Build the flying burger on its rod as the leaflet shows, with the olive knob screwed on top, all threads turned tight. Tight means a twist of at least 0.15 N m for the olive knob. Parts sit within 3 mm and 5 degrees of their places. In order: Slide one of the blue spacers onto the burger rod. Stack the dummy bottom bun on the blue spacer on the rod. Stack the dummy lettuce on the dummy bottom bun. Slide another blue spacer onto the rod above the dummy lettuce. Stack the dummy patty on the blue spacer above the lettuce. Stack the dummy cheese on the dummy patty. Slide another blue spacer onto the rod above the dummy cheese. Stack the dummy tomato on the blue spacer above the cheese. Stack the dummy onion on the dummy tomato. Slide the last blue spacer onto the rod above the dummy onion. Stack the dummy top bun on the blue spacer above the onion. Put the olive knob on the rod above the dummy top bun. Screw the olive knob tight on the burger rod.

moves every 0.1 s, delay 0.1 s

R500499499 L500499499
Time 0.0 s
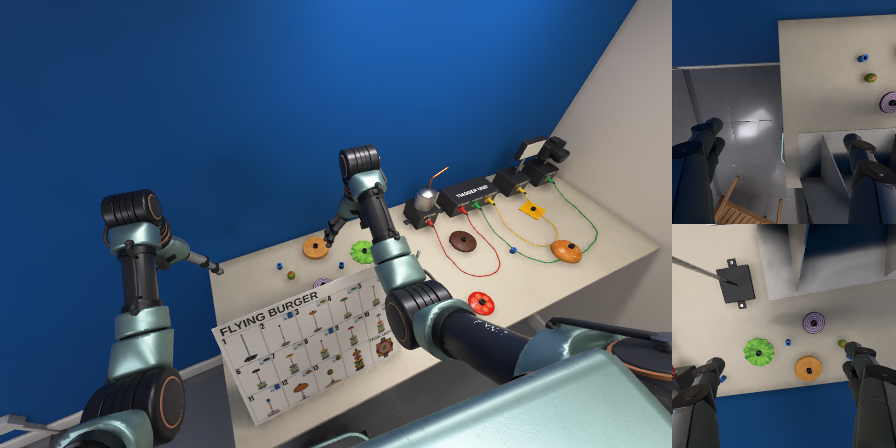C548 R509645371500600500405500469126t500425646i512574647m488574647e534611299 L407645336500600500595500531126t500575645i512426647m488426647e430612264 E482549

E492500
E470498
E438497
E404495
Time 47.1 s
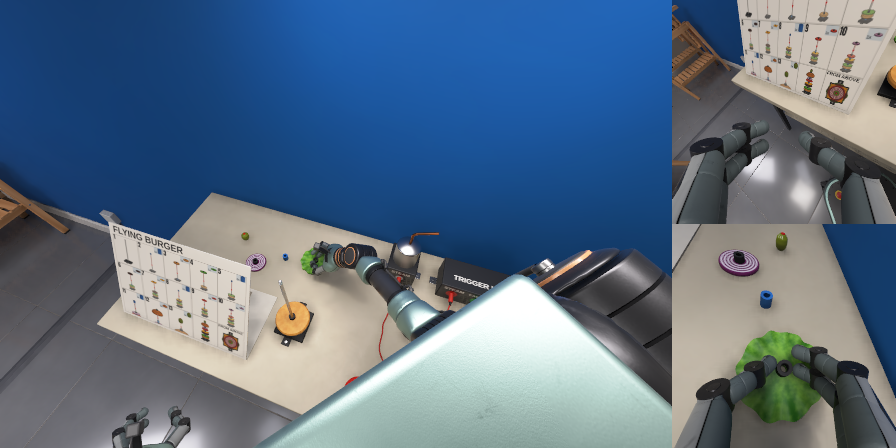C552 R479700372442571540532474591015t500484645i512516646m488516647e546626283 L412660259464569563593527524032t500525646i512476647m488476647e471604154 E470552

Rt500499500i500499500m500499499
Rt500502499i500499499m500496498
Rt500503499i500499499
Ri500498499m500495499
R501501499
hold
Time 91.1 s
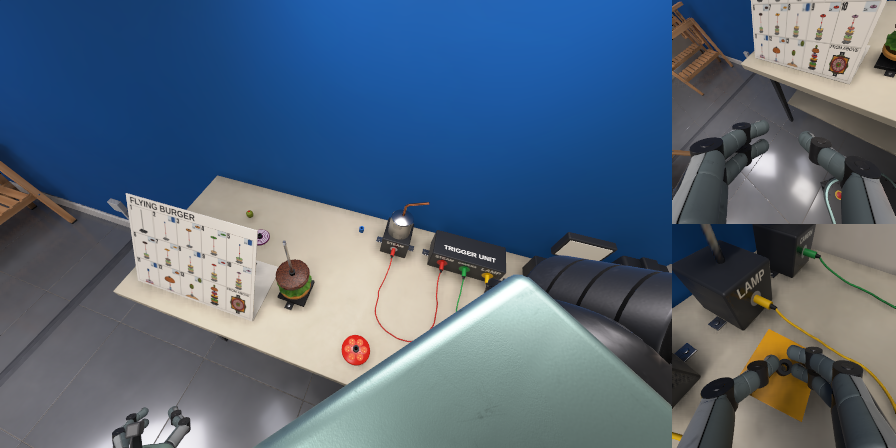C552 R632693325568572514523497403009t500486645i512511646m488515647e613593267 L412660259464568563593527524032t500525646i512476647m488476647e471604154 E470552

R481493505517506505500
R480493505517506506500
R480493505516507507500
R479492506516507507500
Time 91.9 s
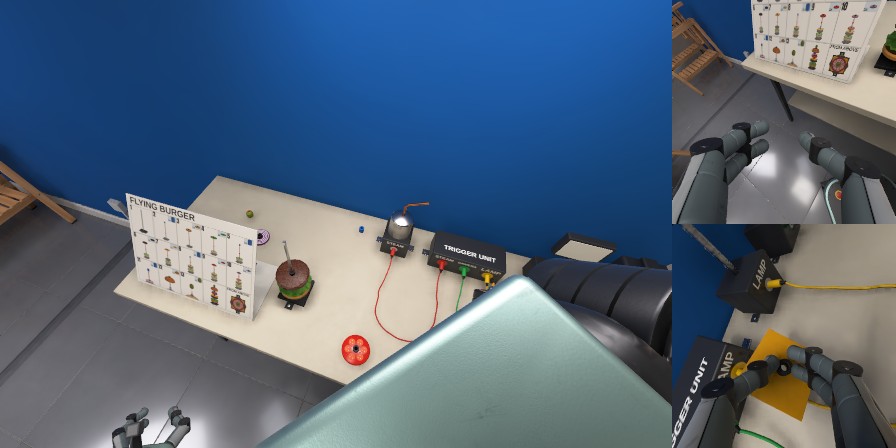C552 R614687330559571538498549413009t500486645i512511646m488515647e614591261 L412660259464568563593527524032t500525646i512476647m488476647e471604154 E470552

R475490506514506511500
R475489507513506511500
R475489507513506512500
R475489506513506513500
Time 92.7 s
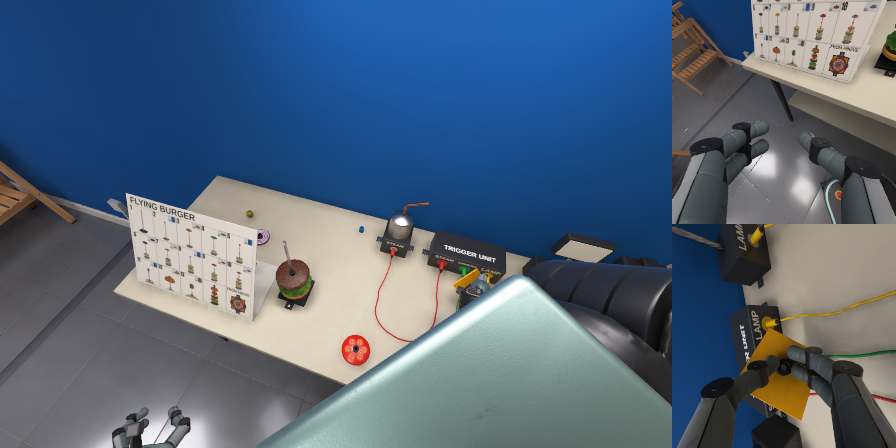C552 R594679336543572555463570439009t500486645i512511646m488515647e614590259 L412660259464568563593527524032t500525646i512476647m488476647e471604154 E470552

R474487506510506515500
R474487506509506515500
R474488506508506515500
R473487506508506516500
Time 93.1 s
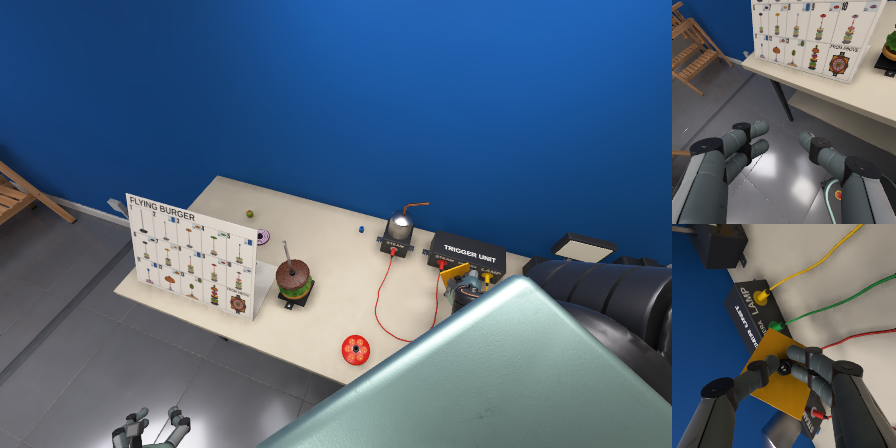C552 R582674339532572562442567453009t500486645i512511646m488515647e615590259 L412660259464568563593527524032t500525646i512476647m488476647e471604154 E470552

R473486506507506517500
R474486505506506517500
R474487505505506517500
R474487505504506517500
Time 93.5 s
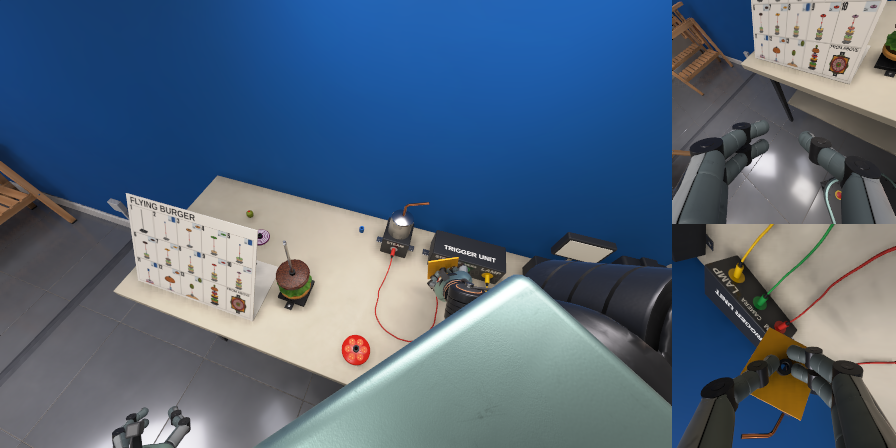C552 R571668341520571567423554466009t500486645i512511646m488515647e615590259 L412660259464568563593527524032t500525646i512476647m488476647e471604154 E470552

R474486505503505517500
R474486505503506518500
R474486505502506518500
R473486504501506518500
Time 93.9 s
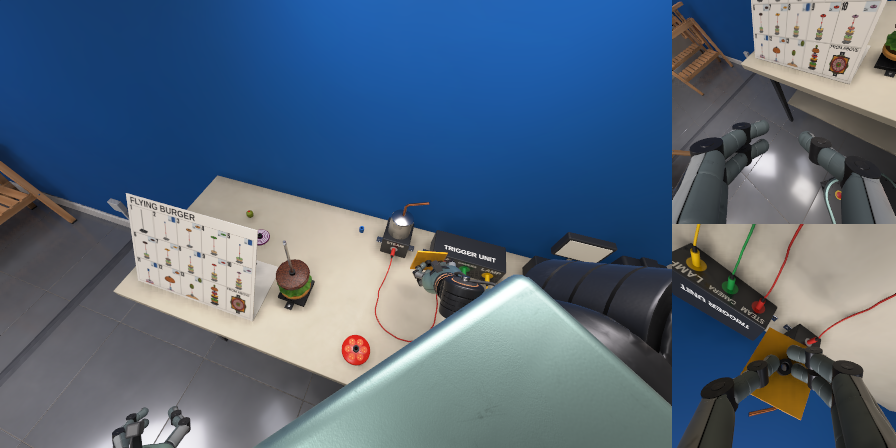C552 R560663344508571570409533476009t500486645i512511646m488515647e615590262 L412660259464568563593527524032t500525646i512476647m488476647e471604154 E470552

R473485504500506518500
R474486503500506518500
R474486503499505518500
R474486504498506517500
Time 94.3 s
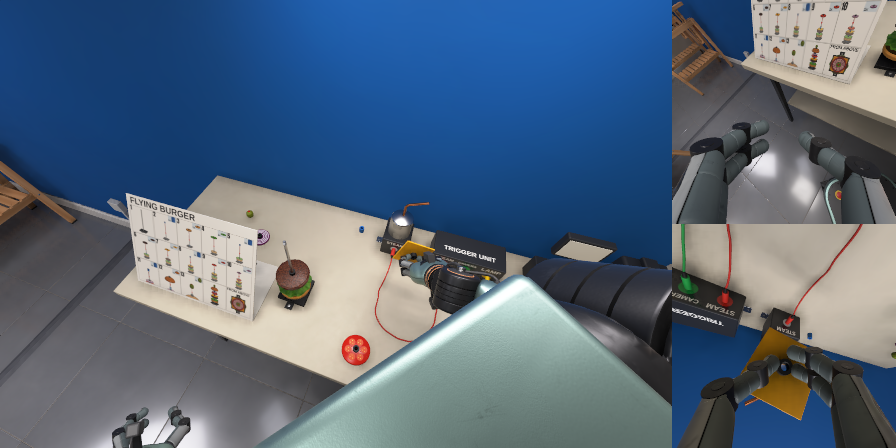C552 R548657345495571570401507485009t500486645i512511646m488515647e615590264 L412660259464568563593527524032t500525646i512476647m488476647e471604154 E470552

R474486504497506517500
R473486503496506518500
R474486502495505517500
R474485502495506517500
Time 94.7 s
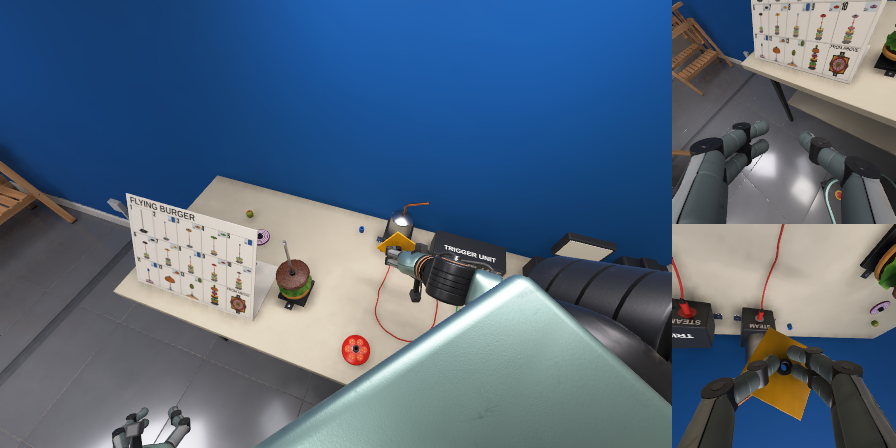C552 R537651347482572568402481494009t500486645i512511646m488515647e614592268 L412660259464568563593527524032t500525646i512476647m488476647e471604154 E470552

R474486502494506517500
R474486501493506517500
R474486501492506517500
R474487501492506516500
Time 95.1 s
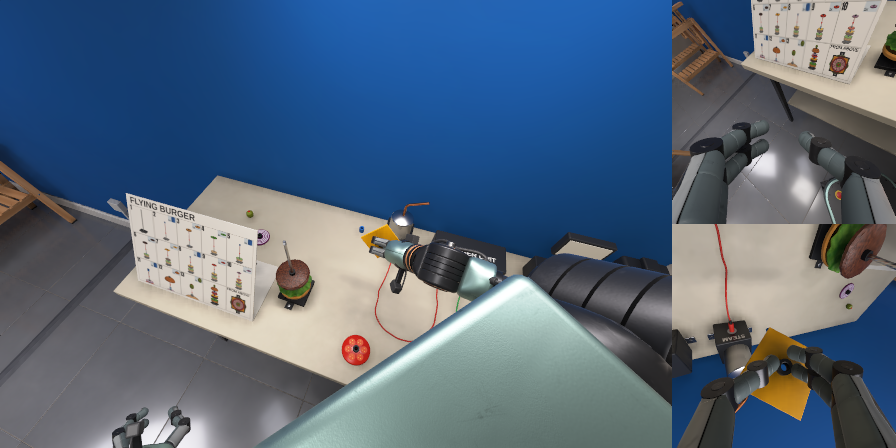C552 R524644347468571562412454508009t500486645i512511646m488515647e610596272 L412660259464568563593527524032t500525646i512476647m488476647e471604154 E470552

R476488501492505514500
R484492500495503509500
R495497499498501503500
R500499499
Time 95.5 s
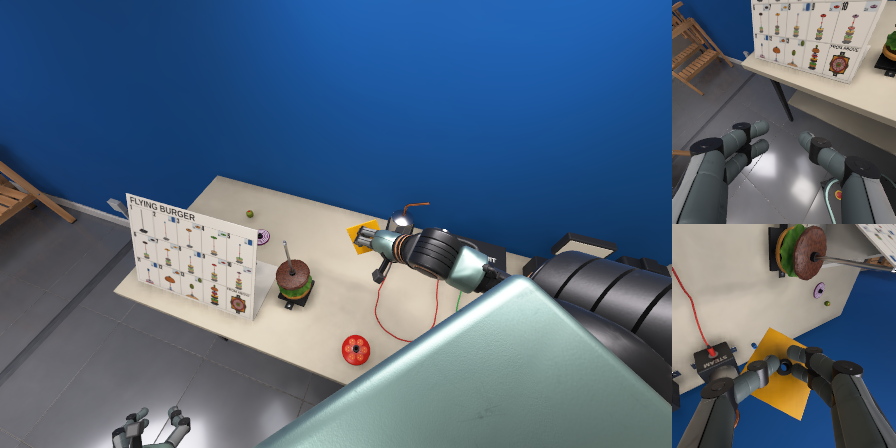C552 R516640348460571558421441518009t500486645i512511646m488515647e606601272 L412660259464569563593527524032t500525646i512476647m488476647e471604154 E470552

hold
hold
hold
hold
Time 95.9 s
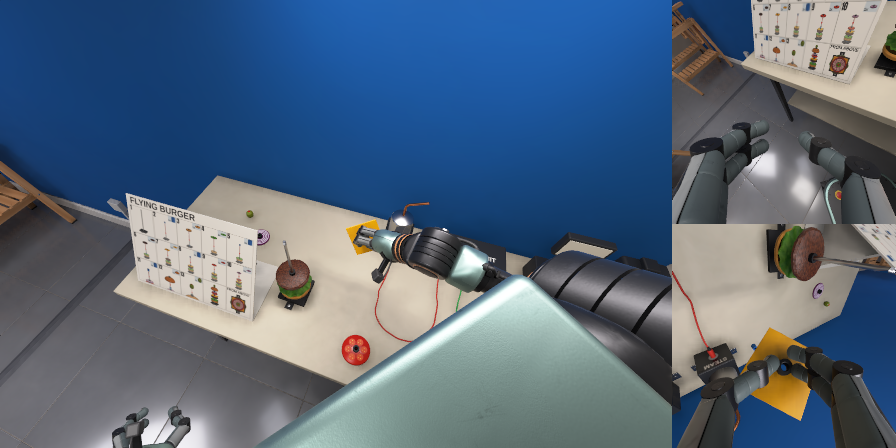C552 R516640348460571558421441518009t500486645i512511646m488515647e607600272 L412660259464568563593527524032t500525646i512476647m488476647e471604154 E470552

R500501500
hold
hold
hold
R489494499496503506500
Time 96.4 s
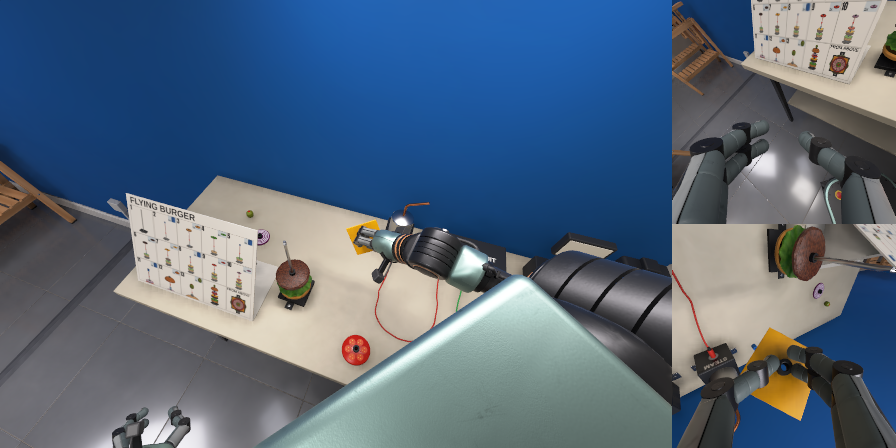C552 R516641348460571558421441518009t500486645i512511646m488515647e607600272 L412660259464568563593527524032t500525646i512476647m488476647e471604154 E470552

R478489500491505512500
R474487500489506513500
R474488500488506513500
R474488499488506513500
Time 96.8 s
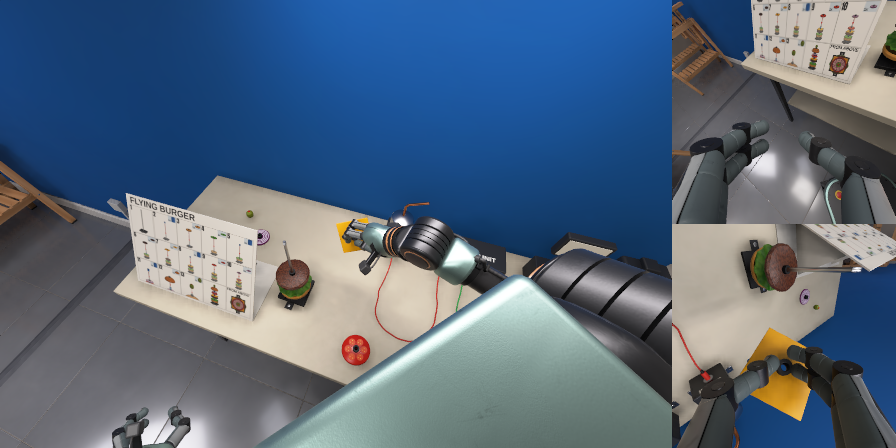C552 R507637348453571552433433532009t500486645i512511646m488515647e600607273 L412660259464568563593527524032t500525646i512476647m488476647e471604154 E470552

R475489499487506512500
R476490499487506511500
R476490499486506511500
R475491498485506511500
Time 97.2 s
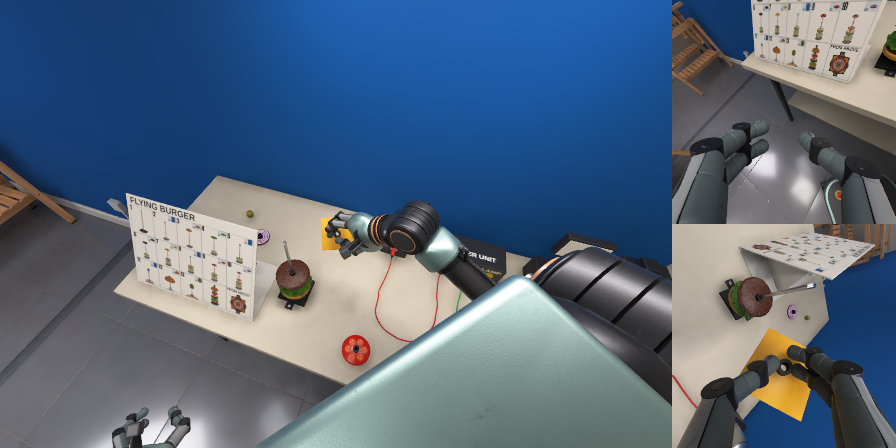C552 R496632347444572542449430551009t500486645i512511646m488515647e587616274 L412660259464569563593527524032t500525646i512476647m488476647e471604154 E470552

R475492498485506510500
R475492498485506509500
R475493498485506508500
R476494498484506507500
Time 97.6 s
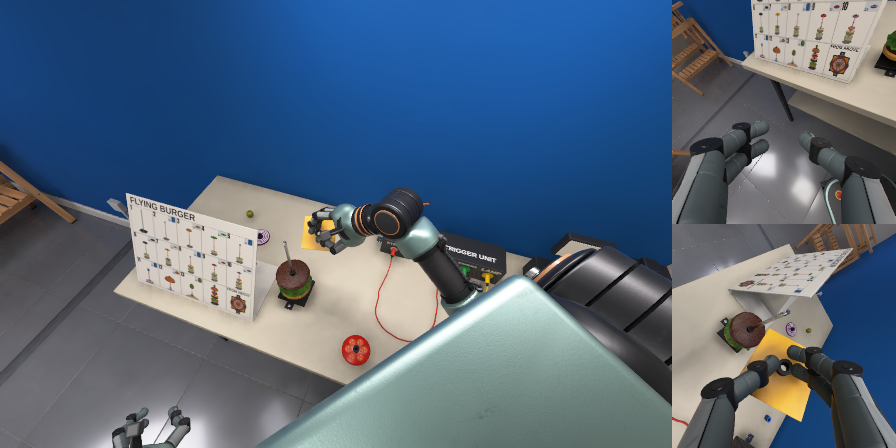C552 R486629346437571531465438570009t500486645i512511646m488515647e572623276 L412660259464569563593527524032t500525646i512476647m488476647e471604154 E470552

R476496498483506507500
R476497499483507507500
R476499499483507506500
R478501499484506504500
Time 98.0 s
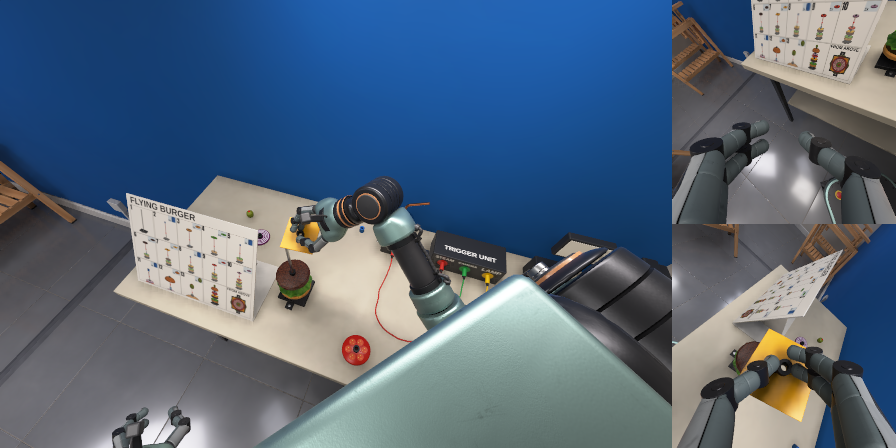C552 R475628345433571520478455587009t500486645i512511646m488515647e557626279 L412660259464569563593527524032t500525646i512476647m488476647e471604154 E470552

R480502500486505503500
R484502500489504502500
R490502500492503501500
R496501500496502501500
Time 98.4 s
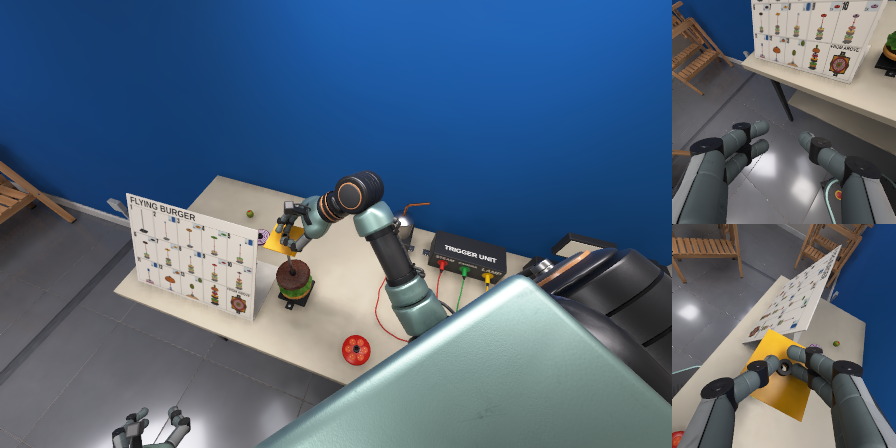C552 R467629345431572510486473595009t500486645i512511646m488515647e545627281 L412660259464569563593527524032t500525646i512476647m488476647e472604154 E470552

hold
R501499499
hold
hold
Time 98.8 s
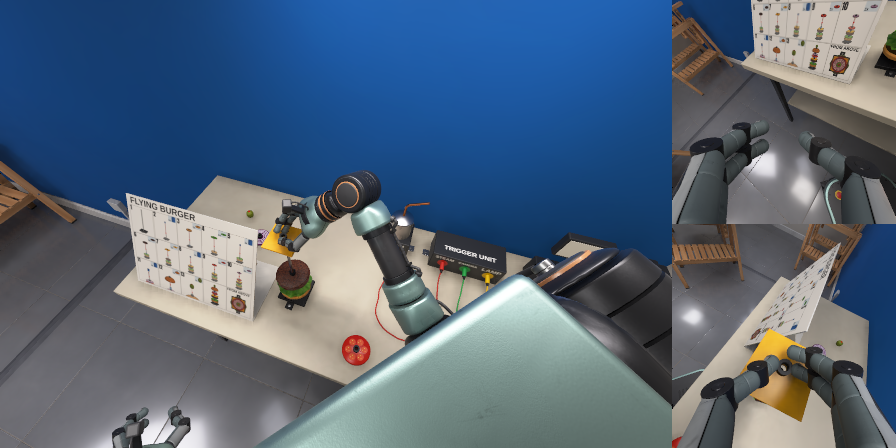C552 R466629345431571509487475596009t500486645i512511646m488515647e543626281 L412660259464569563593527524032t500525646i512476647m488476647e471604154 E470552

hold
R500503499
R501506500500499500500
R501506500
R501505499
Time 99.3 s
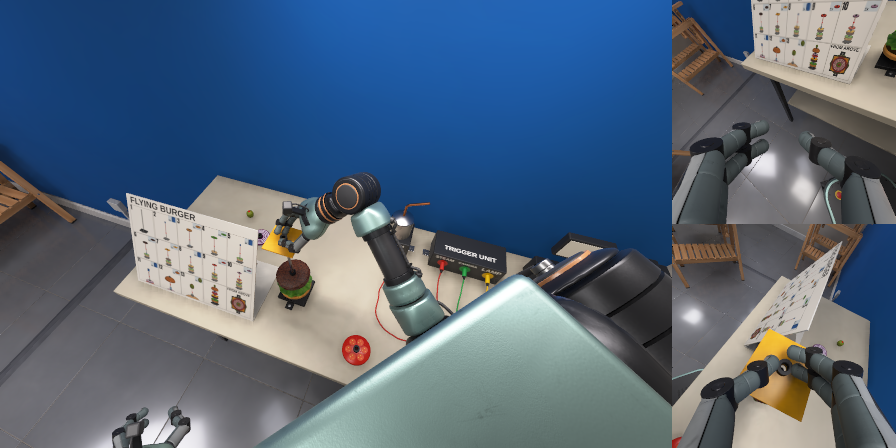C552 R466631346431571509486475596009t500486645i512511646m488515647e544627281 L412660259464569563593527524032t500525646i512476647m488476647e471604154 E470552

R501505498
R500504499
hold
hold
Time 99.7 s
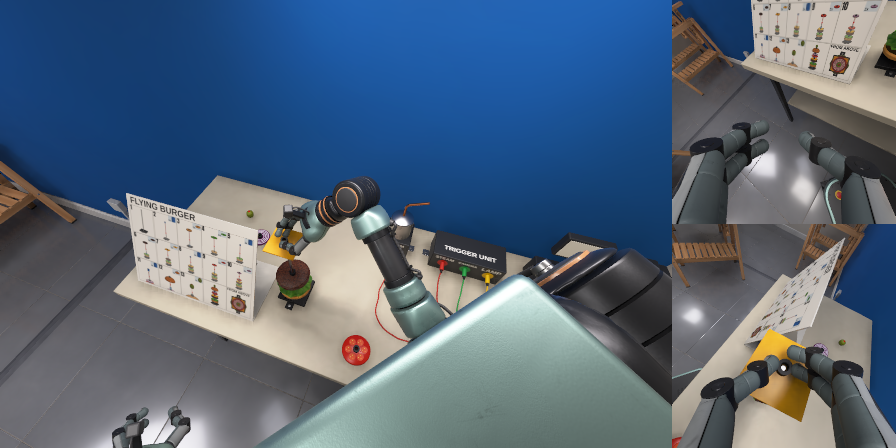C552 R466633345431571509486475596009t500486645i512511646m488515647e544627280 L412660259464569563593527524032t500525646i512476647m488476647e471604154 E470552

R501499499
hold
R501500499
R500506499
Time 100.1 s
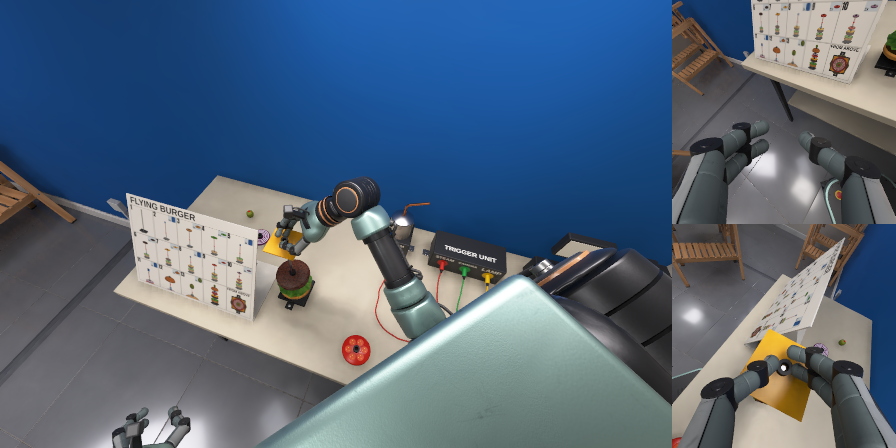C552 R466633345431571509486475596009t500486645i512511646m488515647e544627280 L412660259464569563593527524032t500525646i512476647m488476647e471604154 E470552

R500514499
R501519499
R501522499
R501527500
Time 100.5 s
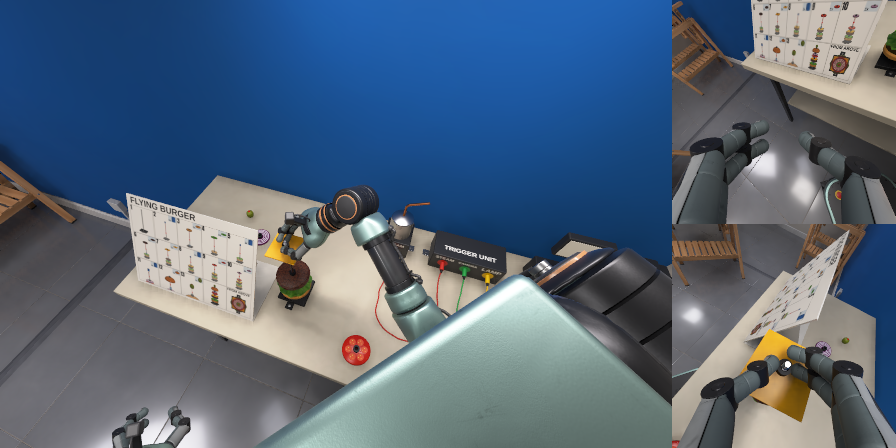C552 R466640345431571509486475596009t500486645i512511646m488515647e545627278 L412660259464569563593527524032t500525646i512476647m488476647e471604154 E470552

R500530499
R500532499
R500532499
R501532499
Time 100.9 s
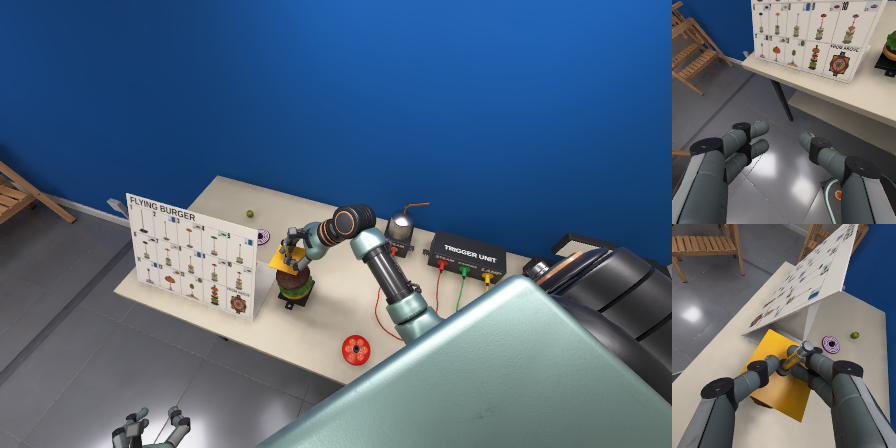C552 R466653346431571509486475596009t500486645i512511646m488515647e547628274 L412660259464569563593527524032t500525646i512476647m488476647e471604154 E470552

R501531499
R501526500
R500520500
R500515499
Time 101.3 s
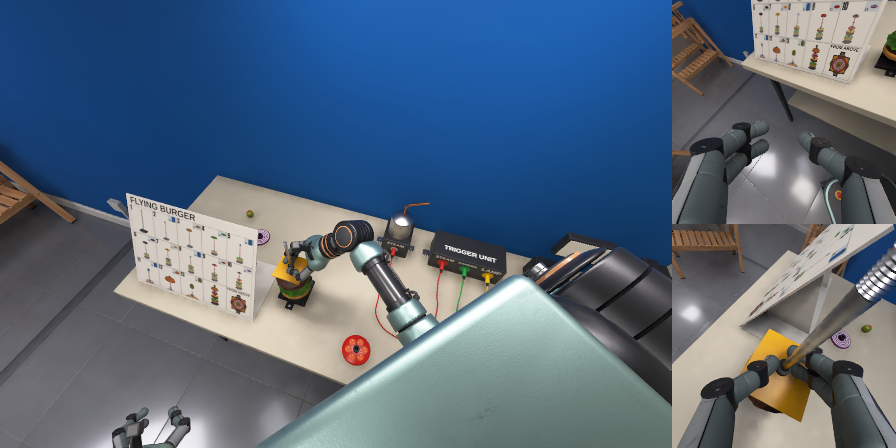C552 R466666346430571509486475596009t500486645i512511646m488515647e547628272 L412660259464569563593527524032t500525646i512476647m488476647e471604154 E470552

R501509499
R501504499
hold
hold
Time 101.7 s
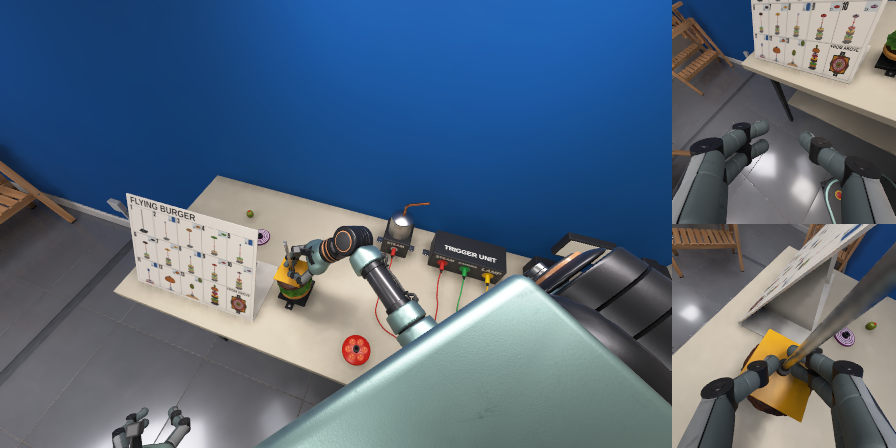C552 R466669346430571509486475596009t500486645i512511646m488515647e547628272 L412660259464569563593527524032t500525646i512476647m488476647e471604154 E470552

Rt500502499m500498499
Rt500499500m500499500
Rt500498500i500502500m500501500
Rt500497500i500503500m500503500
Rt500496500i500505500m500504500
Rt500495500m500504500
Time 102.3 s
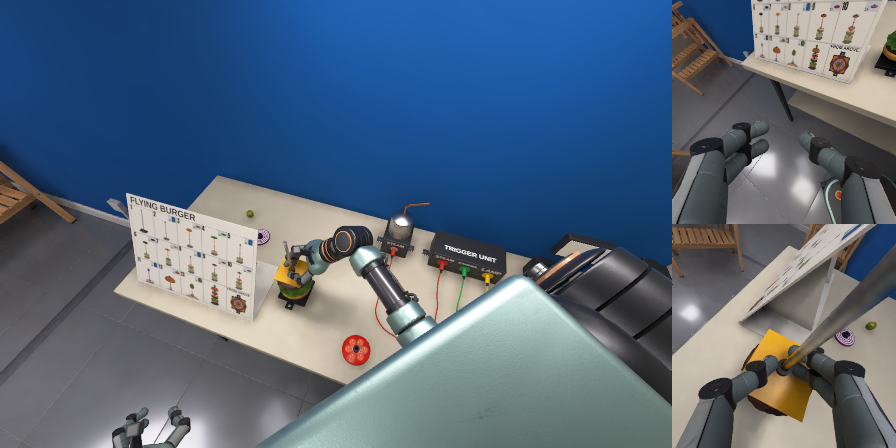C552 R466669345431571509486475596013t500485645i512513646m488517647e547628272 L412660259464569563593527524032t500525646i512476647m488476647e471604154 E470552

hold
Rt500496501m500502500
Rt500496501
hold
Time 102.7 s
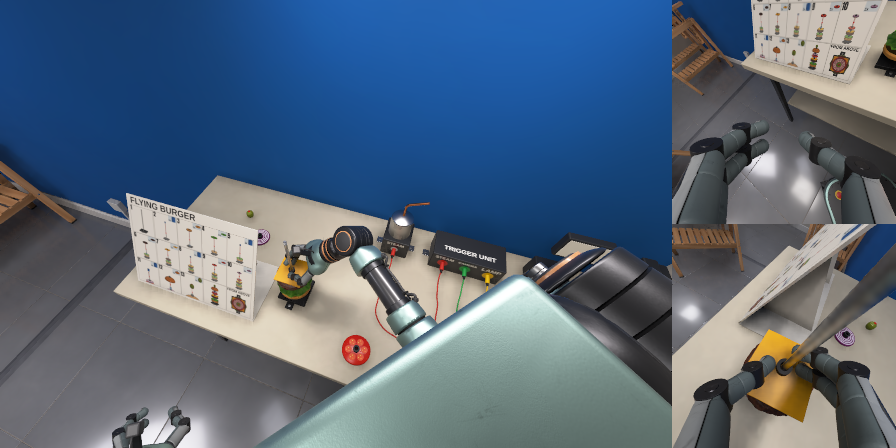C552 R466669345431571509486475596019t500482645i512516646m488520647e547628272 L412660259464569563593527524032t500525646i512476647m488476647e471604154 E470552

Rt500496501
hold
hold
Rt500497501
hold
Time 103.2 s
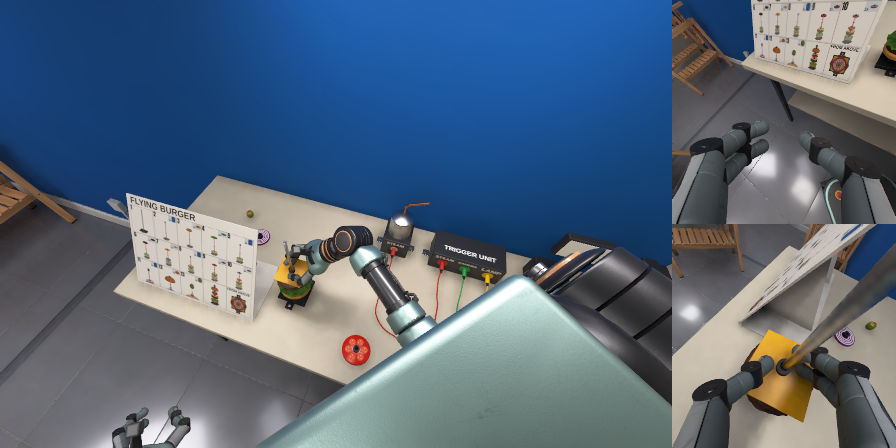C552 R466669346430571509486475596021t500480645i512517646m488520647e547628272 L412660259464569563593527524032t500525646i512476647m488476647e471604154 E470552

hold
R500499500t500491502i500506501m500505500
R501498501t500490502i500507501
R503496502t500490501m500503500
R506493502
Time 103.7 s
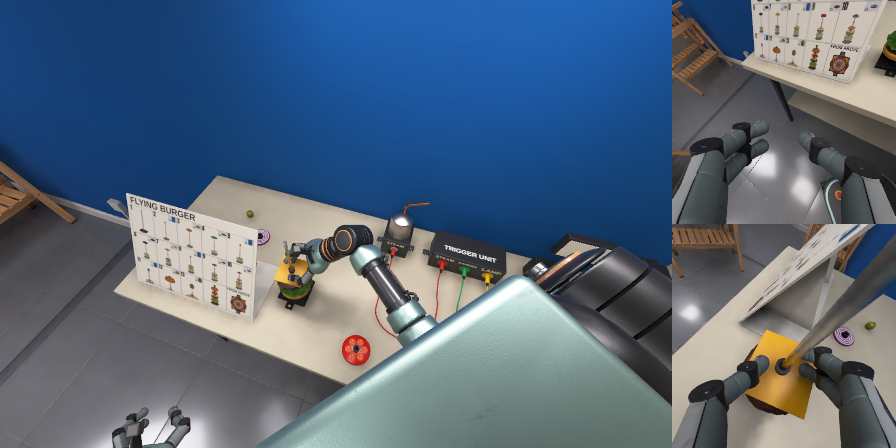C552 R467669346431571509486475596032t500474646i512522646m488524647e547628272 L412660259464569563593527524032t500525646i512476647m488476647e471604154 E470552

R510489503t500498500
R516486503t500504499i500501500
R520483502t500505499
R521481501500501500500
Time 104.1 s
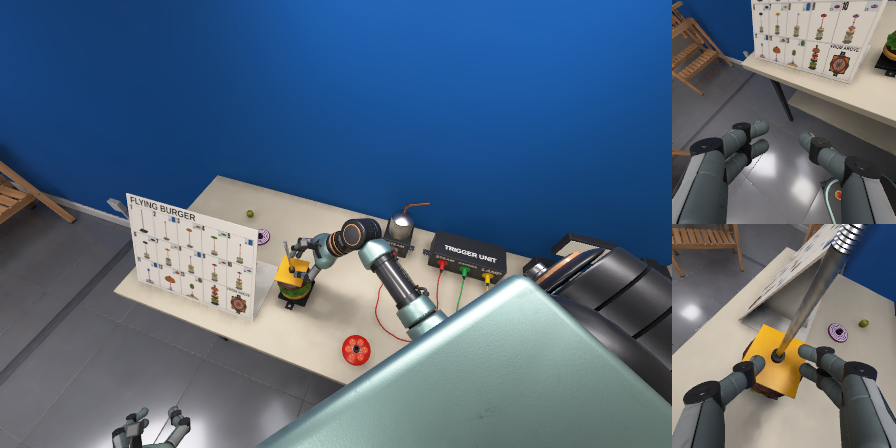C552 R472664347431572509486475596035t500472646i512523647m488524647e552628274 L412660259464569563593527524032t500525646i512476647m488476647e471604154 E470552

R517487503500504500500
R514495507500508499500t500501500
R516505516500513498500
R520512525500518498500
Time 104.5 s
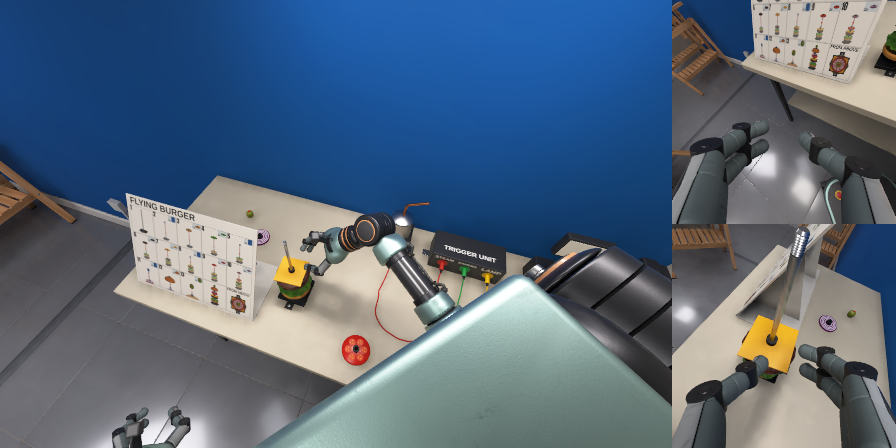C552 R479660350432572515494475597032t500474646i512524647m488524647e560626275 L412660259464569563593527524032t500525646i512476647m488476647e471604154 E470552

R525517531499521498500
R527518534499523497500
R529519537499526497500
R528519536498528497500
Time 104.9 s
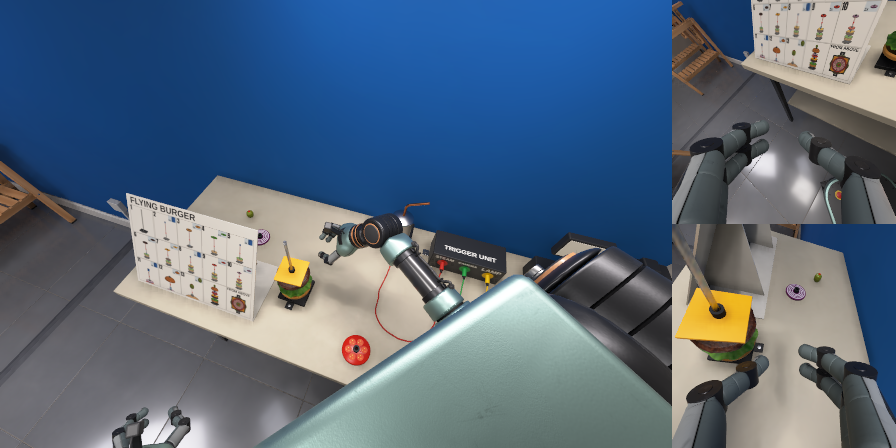C552 R490668365443575534524476594032t500475646i512524647m488524647e565625277 L412660259464569563593527524032t500525646i512476647m488476647e471604154 E470552

R527520536498531497500
R526519535498533497500
R526520534498535498500
R525520535499534499500
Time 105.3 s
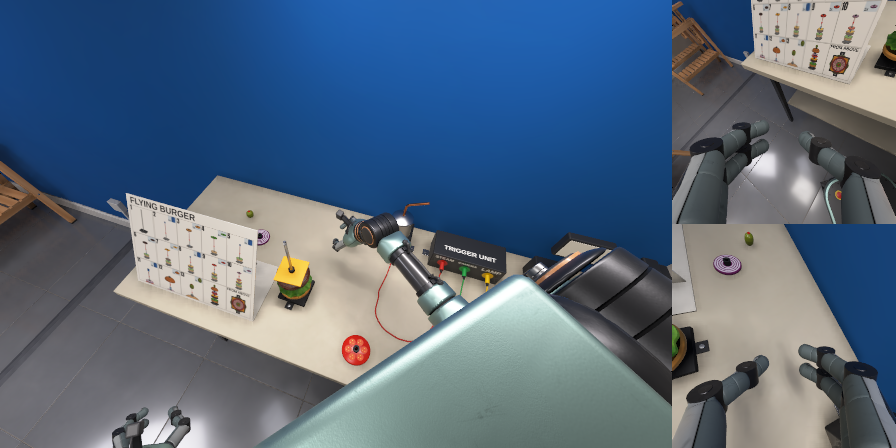C552 R503677381466578552563478574032t500475646i512524647m488524647e562625281 L412660259464569563593527524032t500525646i512476647m488476647e471604154 E470552

R525520536499533499500
R525520536499531499500
R524519535500527499500
R521518531500524499500
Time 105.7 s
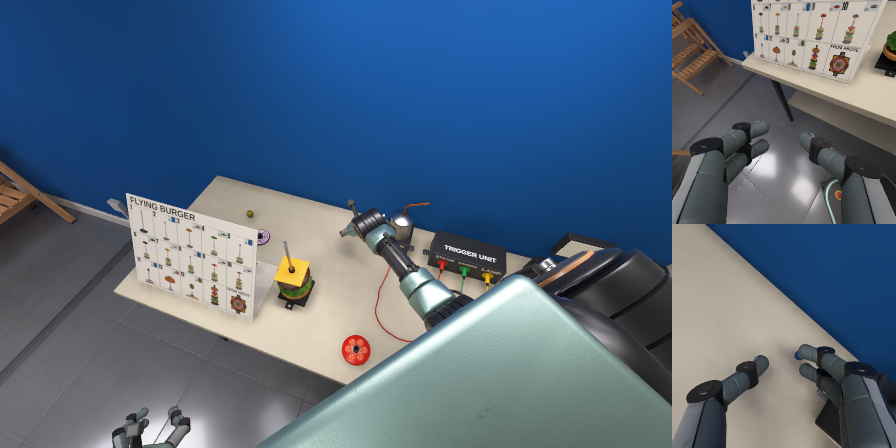C552 R514686397494580560590478538032t500475646i512524647m488524647e553624290 L412660259464569563593527524032t500525646i512476647m488476647e471604154 E470552

R514513521500519500500
R508507512500514500500
R504502504500508499500
R501499500
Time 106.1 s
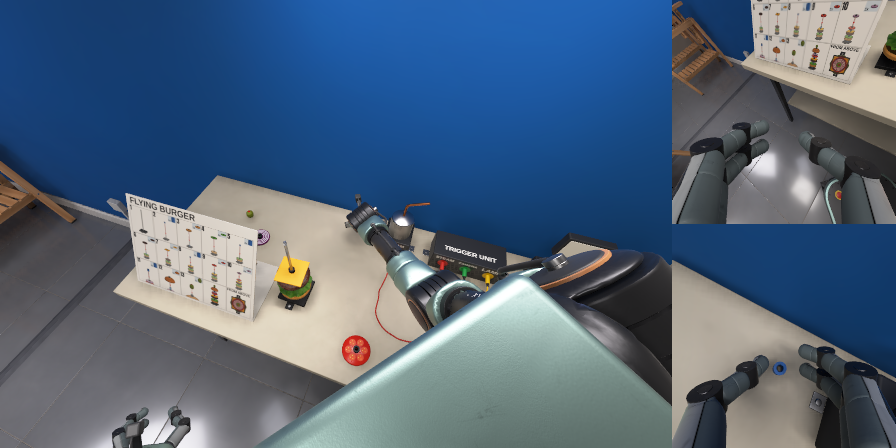C552 R520691405509580560597478514032t500475646i512524647m488524647e545620300 L412660259464569563593527524032t500525646i512476647m488476647e471604154 E470552

hold
hold
R499506499t500504500i500496500m500496500
R499513499t500503499i500498499m500497499
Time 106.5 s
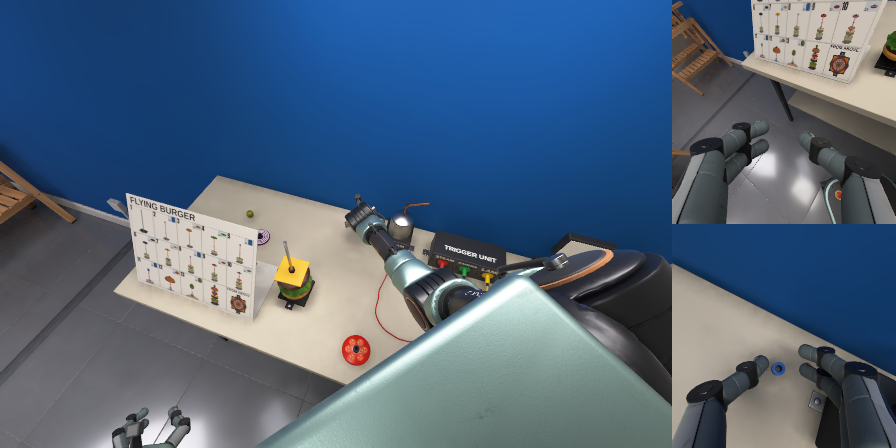C552 R520692406510580560597478513032t500475646i512524647m488524647e544620301 L412660259464569563593527524032t500525646i512476647m488476647e471604154 E470552

R499514499t500503500i500497500m500496500
R499512498t500503499m500498499
R499510498t500501500m500499500
R500508499t500503499i500498499m500498499
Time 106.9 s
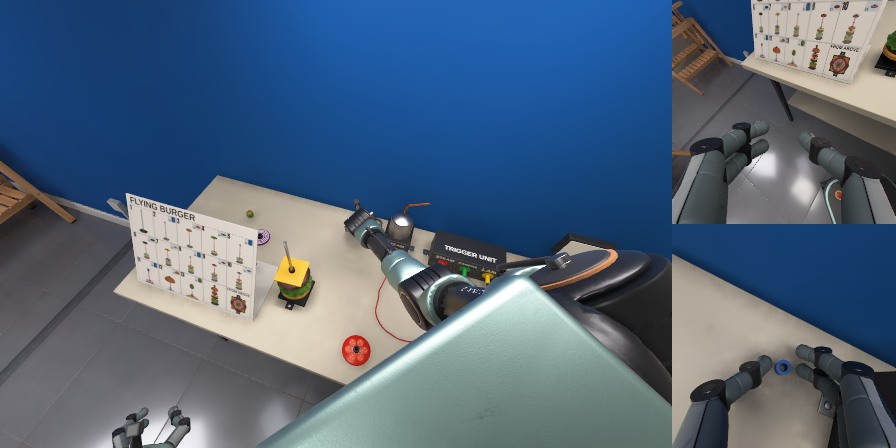C552 R520698405510580559597478513024t500479645i512521646m488520646e541618303 L412660259464569563593527524032t500525646i512476647m488476647e471604154 E470552

R500504499t500499500i500500501m500501500
Rt500499500i500500501m500500501
R500499499t500499501m500500501
hold
hold
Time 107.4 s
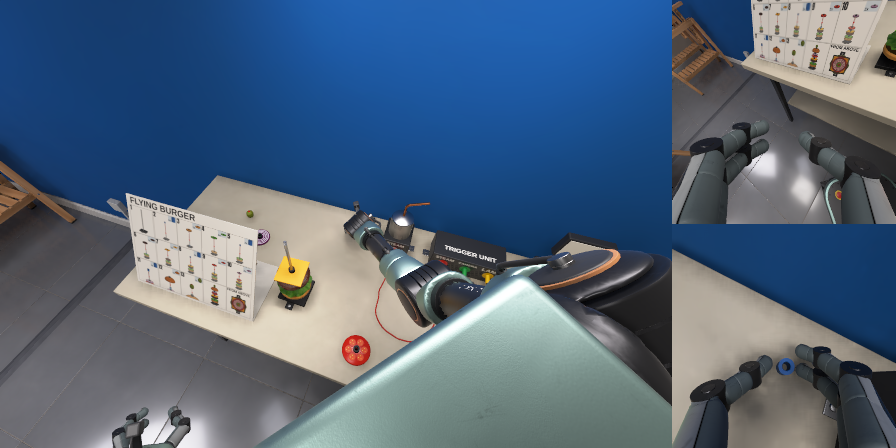C552 R520700405510580559597478513024t500479646i512520647m488520647e540618304 L412660259464569563593527524032t500525646i512476647m488476647e471604154 E470552

Ri500500499
R501498499
hold
R501498499
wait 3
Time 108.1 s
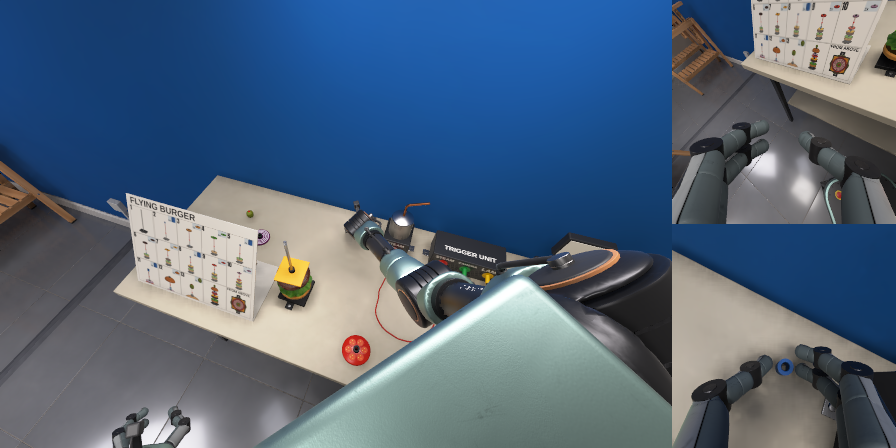C552 R520700405510580560597478513024t500479646i512520646m488520647e540618304 L412660259464569563593527524032t500525646i512476647m488476647e471604154 E470552

R501500499t500505500i500496500m500494500
R501501499
Rt500505500i500496500m500494500
R500500499t500505500i500496500m500495500
R500500499t500501500i500496501m500499500
